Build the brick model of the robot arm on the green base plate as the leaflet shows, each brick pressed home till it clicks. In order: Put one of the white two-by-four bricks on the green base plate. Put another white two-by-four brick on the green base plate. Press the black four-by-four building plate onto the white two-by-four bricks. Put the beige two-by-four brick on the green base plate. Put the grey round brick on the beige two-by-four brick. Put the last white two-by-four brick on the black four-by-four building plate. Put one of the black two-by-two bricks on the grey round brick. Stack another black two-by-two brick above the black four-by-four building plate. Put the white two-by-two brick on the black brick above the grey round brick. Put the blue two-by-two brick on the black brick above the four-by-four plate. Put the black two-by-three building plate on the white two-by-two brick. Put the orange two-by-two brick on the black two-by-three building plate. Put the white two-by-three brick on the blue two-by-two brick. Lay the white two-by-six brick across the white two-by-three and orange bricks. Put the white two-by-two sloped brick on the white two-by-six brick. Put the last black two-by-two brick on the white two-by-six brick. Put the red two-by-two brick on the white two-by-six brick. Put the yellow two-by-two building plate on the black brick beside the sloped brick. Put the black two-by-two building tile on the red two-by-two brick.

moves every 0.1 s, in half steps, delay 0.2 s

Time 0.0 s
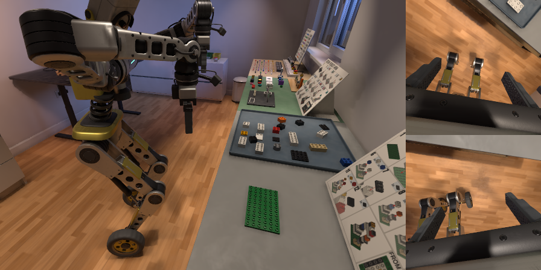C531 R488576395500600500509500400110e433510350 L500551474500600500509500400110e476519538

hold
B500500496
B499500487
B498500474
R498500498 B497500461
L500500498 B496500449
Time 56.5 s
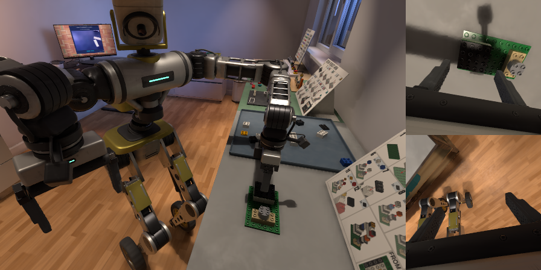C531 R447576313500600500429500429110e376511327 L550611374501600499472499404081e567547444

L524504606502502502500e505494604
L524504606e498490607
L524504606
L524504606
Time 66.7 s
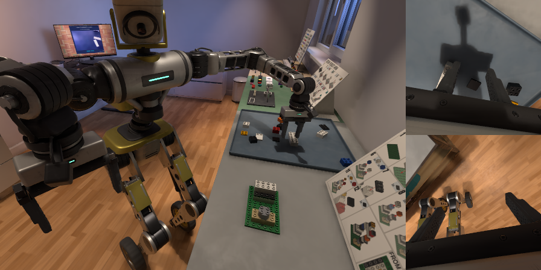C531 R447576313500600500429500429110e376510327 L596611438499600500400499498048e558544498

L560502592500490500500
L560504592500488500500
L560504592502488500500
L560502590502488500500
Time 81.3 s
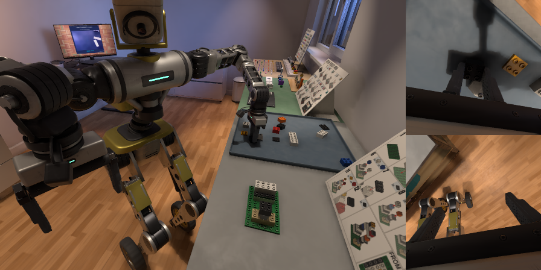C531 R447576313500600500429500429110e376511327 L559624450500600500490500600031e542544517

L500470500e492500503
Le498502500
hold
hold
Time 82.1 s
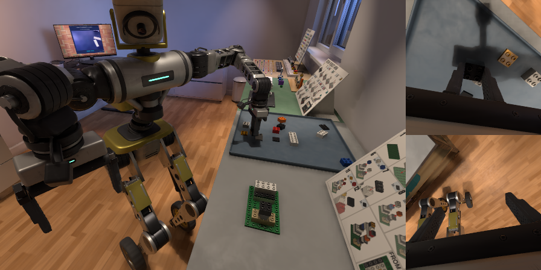C531 R447576313500600500429500429110e376510327 L559613448500600500492500600031e543545516

L488486393500514500500
L486490393500514500500
L486490393500514500500
Re500500500 L488490393500514500500e548488388
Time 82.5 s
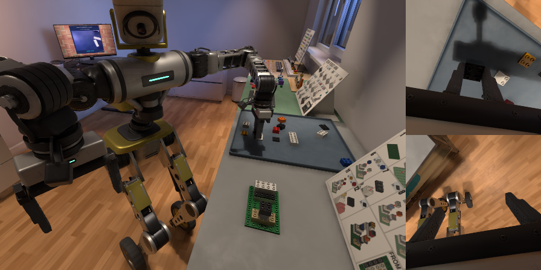C531 R447576313500600500429500429110e376510327 L557609428500600500501500600031e559544497

L488490391498514500500
L488490391498514500500
L486492393500514500500
L488492393500514500500
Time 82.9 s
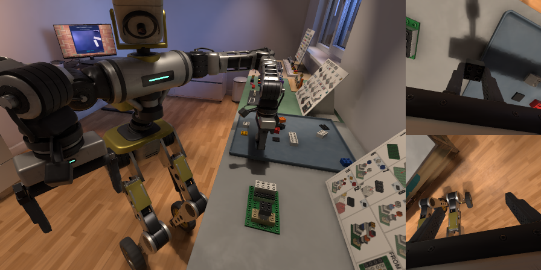C531 R447576313500600500429500429110e376510327 L554607405500600500511500599031e568542472

L488490393498514500500
L488494395498514500500e491496400
L490508407498512498500e486500411
L492522424498510498500e486510427
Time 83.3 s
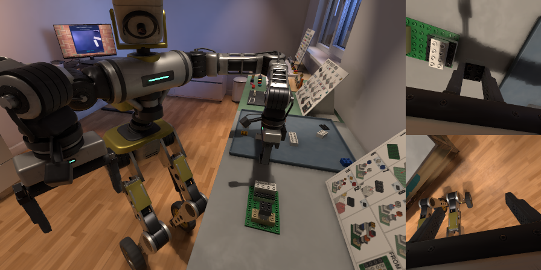C531 R447576313500600500429500429110e377510327 L552605381500600501522500598031e568541448

L495532456e489514457
L500530484500502500500
L502518500500502500500
hold
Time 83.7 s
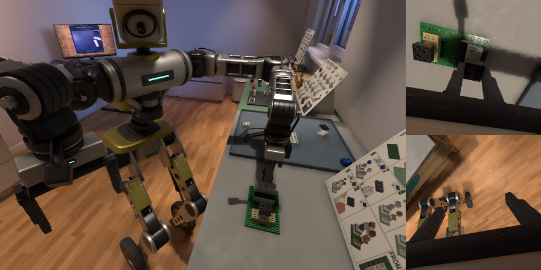C531 R447576313500600500429500429110e376510327 L550610368500600500528500596031e565544437

hold
hold
L500506500
L500510500
L500510500
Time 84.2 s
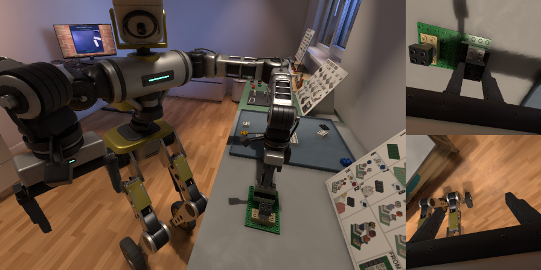C531 R447576313500600500429500429110e376510327 L550611368500600500528500596031e565544437

L500508500
L500512500
L500516500
L500520500
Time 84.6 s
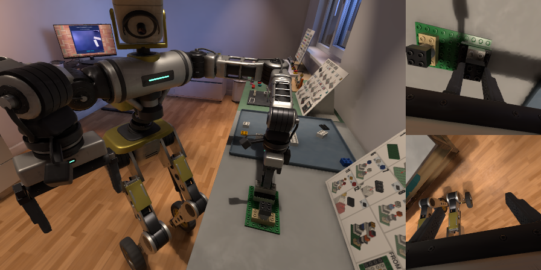C531 R447576313500600500429500429110e377510327 L551613368500600500528500596031e565545437

L500526500
hold
hold
L500516500500500500500
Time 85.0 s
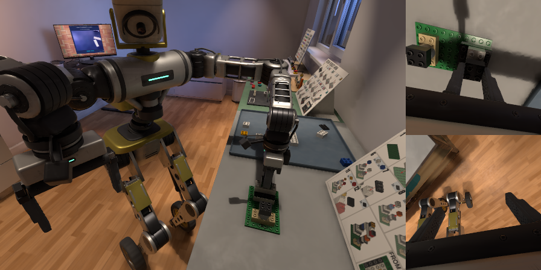C531 R446576313500600500429500429110e376510327 L551614368500600500528500596031e565546437

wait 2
L500508500
L500502500
L500500500
L500500500500500500515
L500500500500500500512
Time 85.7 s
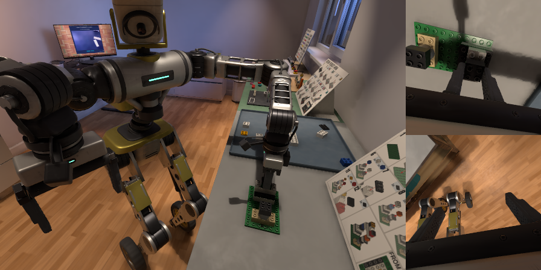C531 R447576313500600500429500429110e376510327 L551614368500600500528500596031e565546437

hold
hold
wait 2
L500474502
L501452510
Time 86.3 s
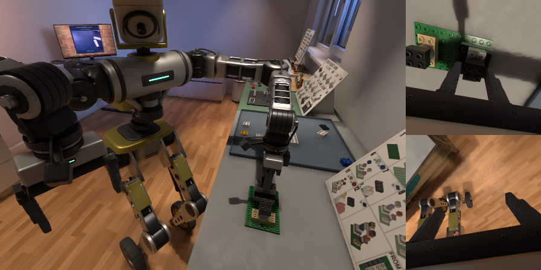C531 R447576313500600500429500429110e376510327 L551614368500600500528500596043e565546437

L502454538
L506470570500502500505
L508488596
L508502608e512496605
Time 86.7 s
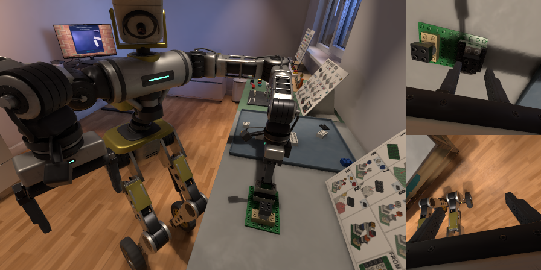C531 R446576313500600500429500429110e376510327 L551606373500600500528500596043e567542446

Re500502500 L506510612e502496608
L506510612
L508510614502502502500
L508508614
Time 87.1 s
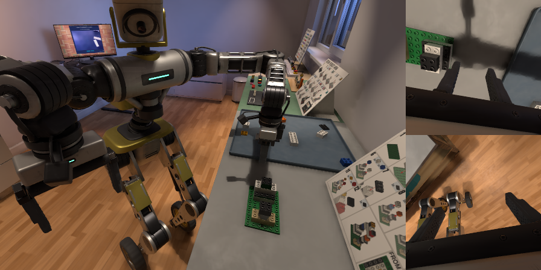C531 R447576313500600500429500429110e376511327 L552607396501600499529501596048e568542470

L508510614502502500500
L508508614
L506508614
L506508612
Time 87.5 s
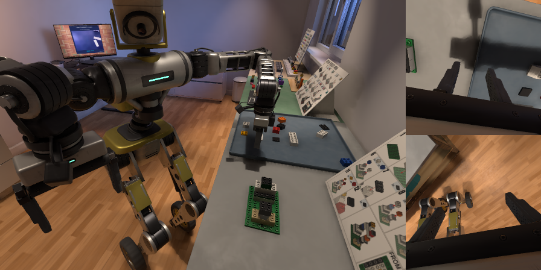C531 R447576313500600500429500429110e376511327 L554608421501600499530500595048e559544496

L508508612
L510508614500502500500
L508510614e390506582
L508510612e387508569
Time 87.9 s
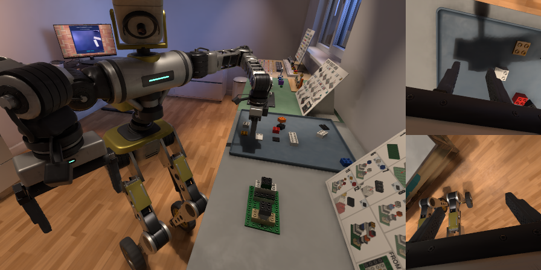C531 R447576313500600500429500429110e376511327 L555610445500600499531500595048e540544518

L508508612502502502500
L508510612
L508518606
L506526592e430496520
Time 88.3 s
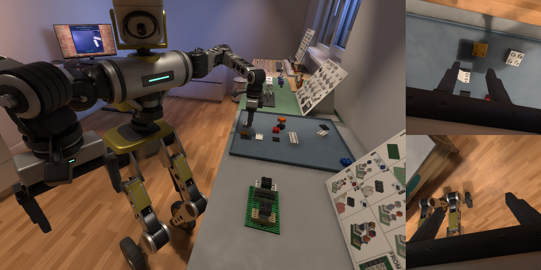C531 R447576313500600500429500429110e376511327 L557612470500600500532500595048e516544531

L505532560e461502510
Re500502498 L503532526e488504501
L501520506
L500506500
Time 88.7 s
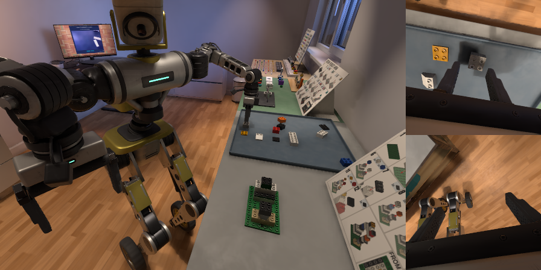C531 R447576313500600500429500429110e376511327 L558618486499600500532500595048e507544533

hold
hold
L500518500
L500534500500502500500
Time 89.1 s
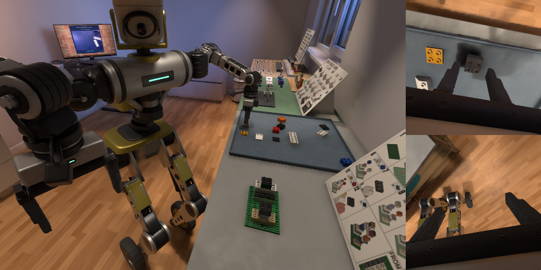C531 R447576313500600500429500429110e376511326 L558619486500600500532500595048e507544533

L500532500
L500520500
L500510500
hold
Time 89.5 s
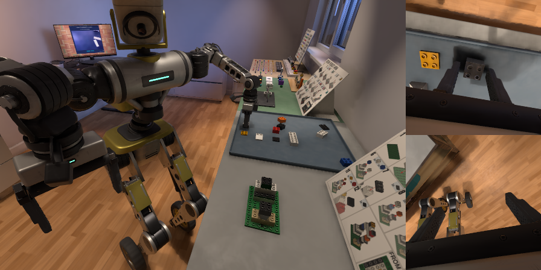C531 R447576313500600500429500429110e376511326 L558625487500600500533500594048e509544533

hold
L500500500500500500472
hold
hold
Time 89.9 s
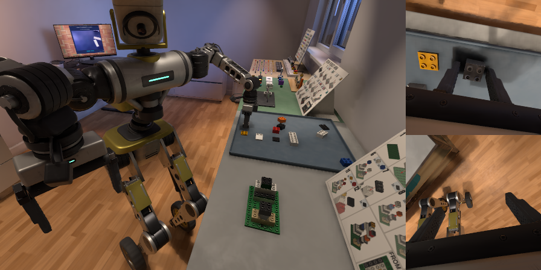C531 R447576313500600500429500429110e376511326 L558626486500600500533500594031e509544532

hold
L500498500
L500484500
L500468500e484504504
L500458500
L500456500
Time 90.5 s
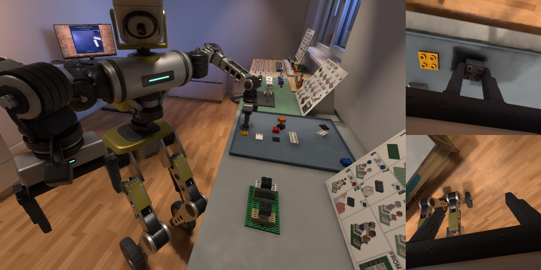C531 R447576313500600500429500429110e376511326 L558623487500600500533500594031e508544533

L500472500500500500500
L500490500
hold
hold
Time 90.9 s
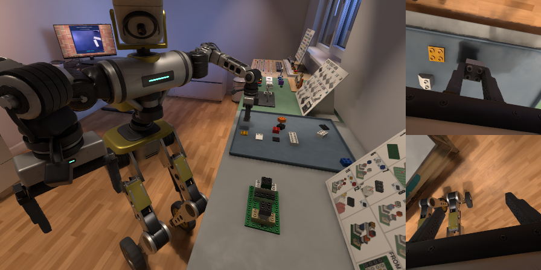C531 R447576313500600500429500429110e376511326 L558616486500600500533500594031e506544533

L498482484
L496464464
L493466432500498500500
L490480407e574508480
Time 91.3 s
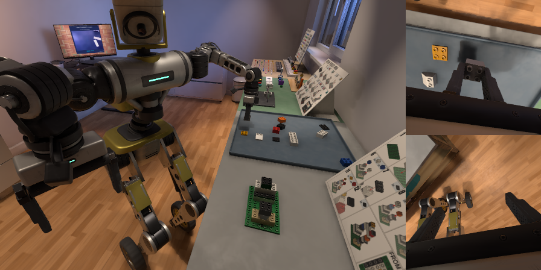C531 R447576313500600500429500429110e376511326 L558612483500600500533500594031e507543533

L490488394e593514470
L490492392
L488492391
L486492391
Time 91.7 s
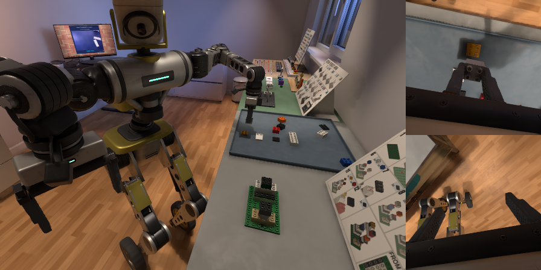C531 R447576313500600500429500429110e376511326 L556609461500600500532500595031e527545527

L488492391500498500500
L488492391
L488492391498498500500
L488492391
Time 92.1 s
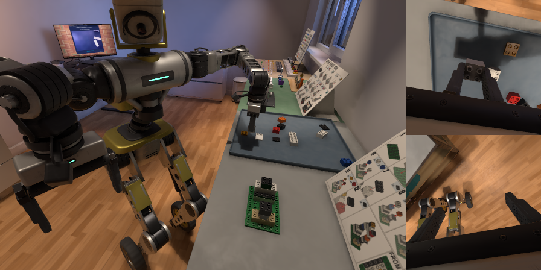C531 R447576313500600500429500429110e376511326 L553607438500600501531499595031e550544509

L488492393e564492388
Re500500500 L488492393e552488384
L488492391e540490385
L488492391500498500500e527492382
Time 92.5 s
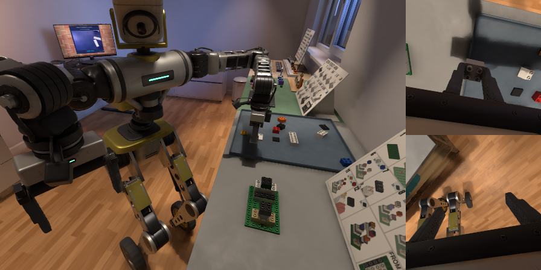C531 R447576313500600500429500429110e376511326 L551605414500600500531500595031e564542484

Re500496502 L488492391
L488492393
L488490393
L488494393
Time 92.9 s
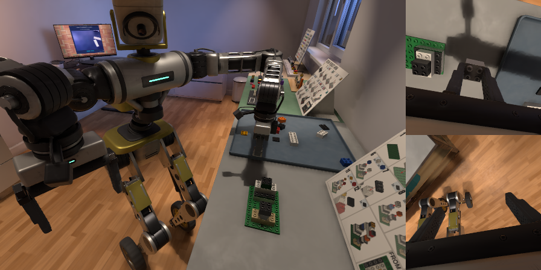C531 R447575313500600500429500429110e376510327 L548604391500600501530499595031e569540459

L490492390498498500500
L490492390
L488492393
L488496395498500498500
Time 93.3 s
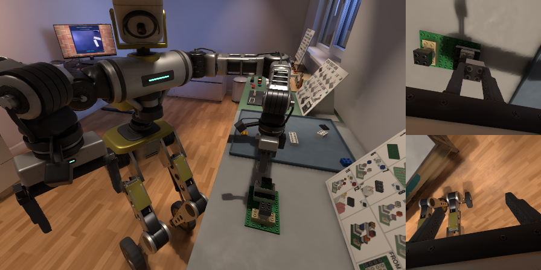C531 R447576313500600500429500429110e376510327 L546602367499600501529499596031e565541436

L492510406
L494524424
L497530456
L500530484
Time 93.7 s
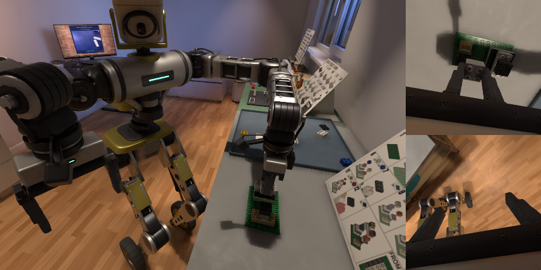C531 R447576313500600500429500429110e376510327 L544604347500600500529500596031e556543418

L504520498
hold
L502502502
hold
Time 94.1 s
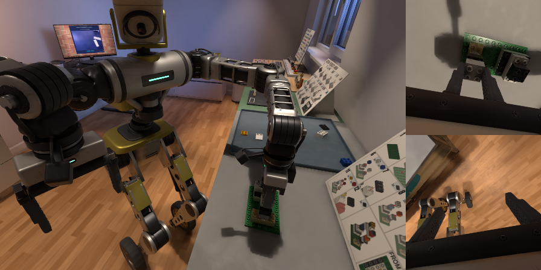C531 R447576313500600500429500429110e376510327 L544608345500600500529500596031e554545416

hold
hold
L500506500
L500512502
L498512502
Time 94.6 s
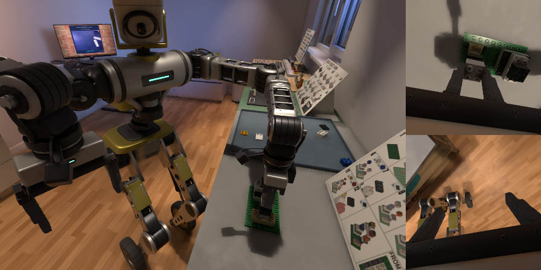C531 R447576313500600500429500429110e376510327 L544608345500600500529500596031e554546416

L500508500
L500510498
L500516500e497500494
L500520500
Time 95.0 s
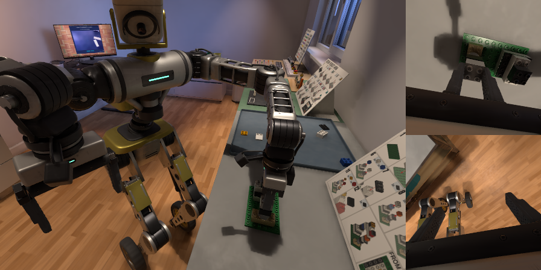C531 R446576313500600500429500429110e376510327 L544610345500600500529500596031e554547416

L500524500
L500526500
hold
hold
L500514500
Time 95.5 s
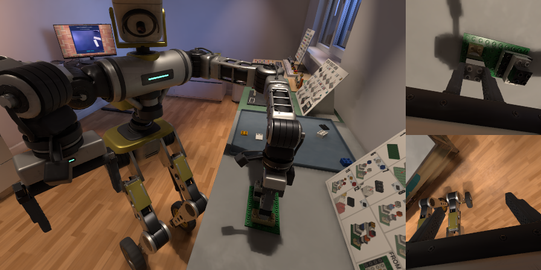C531 R446576313500600500429500429110e377510326 L544610345500600499529501596031e554546416

L500502500
L500498500
L498496498
L498498498
L500504498
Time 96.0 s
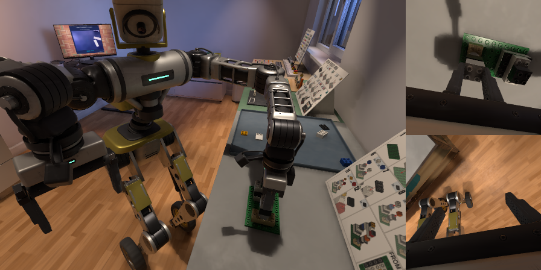C531 R447576313500600500429500429110e376510326 L544610345500600500529500596031e554546416

L500512500
L500516500
L500518500
L500522500
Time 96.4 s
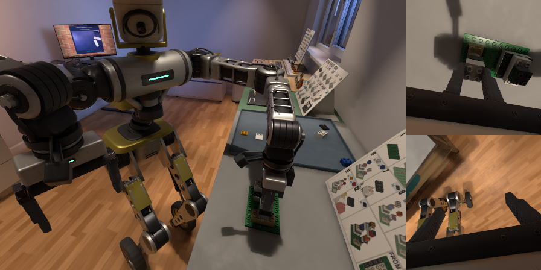C531 R446576313500600500429500429110e376510326 L544611345500600500529500596031e554546415

hold
hold
hold
L500510502
L500502500
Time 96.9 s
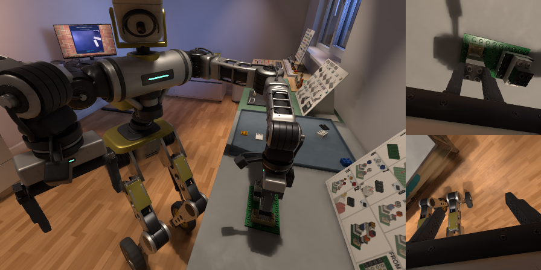C531 R446576313500600500429500429110e377510326 L544611345500600500529500596031e554547415

L500500500
L500500500500500500514
L500500500500500500512
hold
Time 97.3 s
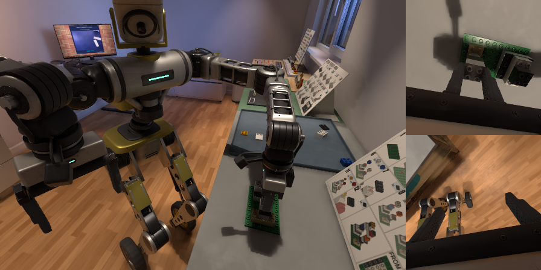C531 R447576313500600500429500429110e376510326 L544611345500600500529500596044e554547415

hold
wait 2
L500476502
L503454508
L511448529
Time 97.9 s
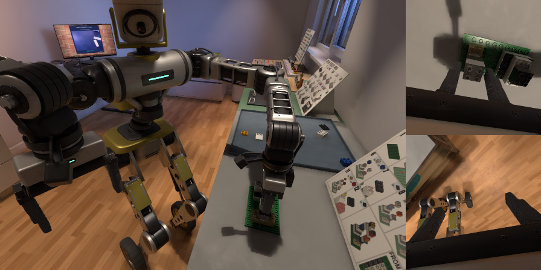C531 R447576313500600500429500429110e376510326 L544611345500600500529500596043e554546416

L522460556e534474555
L531472579e543476576
L534486593
L537492599
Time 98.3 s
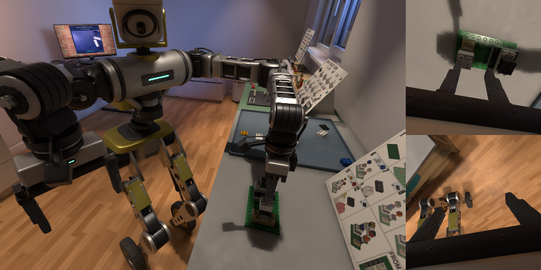C531 R447576313500600500429500429110e376511327 L547601353500600499529500596043e561540427

L537492599
L537492599
L537492599e515494599
L537494599e507492600
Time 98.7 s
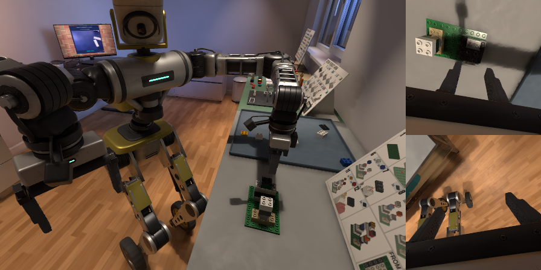C531 R447576313500600500429500429110e376511327 L554598374500600499529500596043e568540448

L535494599
L537492599
L537490597
L537492597
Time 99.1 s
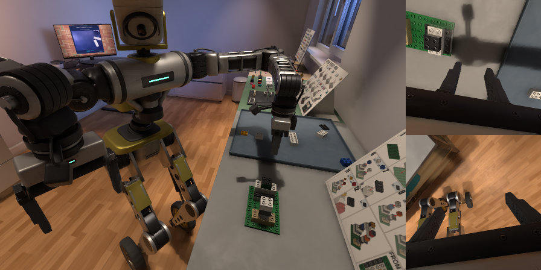C531 R447576313500600500429500429110e376511327 L562597395500600499529501596043e568539470

L537492597
L537492599
L537494597
L534502591
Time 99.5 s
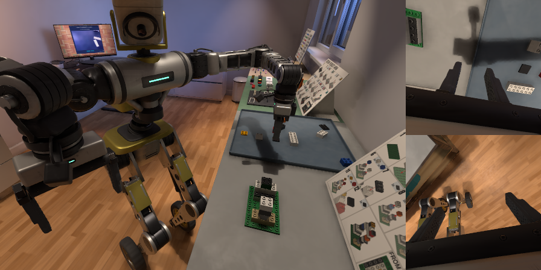C531 R447576313500600500429500429110e376511327 L570595417500600499529500596043e562541491

L529512579
L520522550
L511524523
L503516508
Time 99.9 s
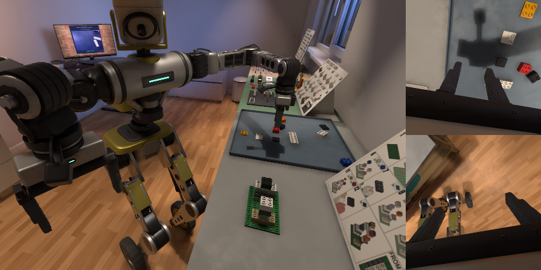C531 R447576313500600500429500429110e376511327 L576596435500600500529500596043e554543504

hold
hold
hold
B499500498
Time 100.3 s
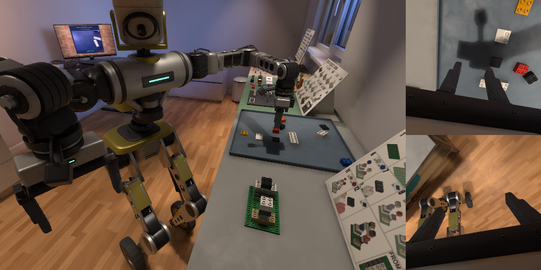C531 R447576313500600500429500429110e376511327 L577599437500600500529500596043e553544505

L500500500 B499500492
B500500482
B500500472
L500500498 B500500463
R498500500 L500500498 B500500455
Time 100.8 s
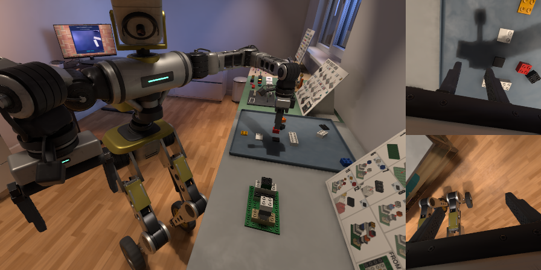C531 R442576313500600500427500432110e371511330 L577599432500600500532500595043e557544500

R498500500 B500500447
L500500498 B500500440
B500500434
R498500500 B500500429
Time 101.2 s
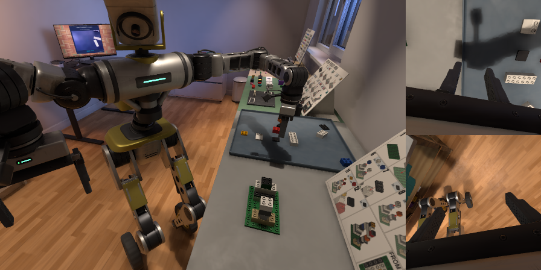C531 R425576315500600500418500443110e357511343 L576599413500600500545500589043e566544481

B500500424
B500500421
L500500498 B500500419
B500500419
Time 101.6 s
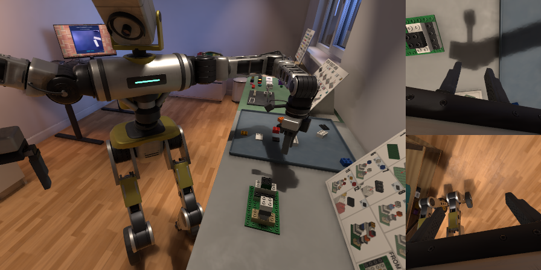C531 R401576322500600500407500462110e339512365 L569599385500600500564500577043e575544453

B500500419
B500500420
B500500422
B500500426
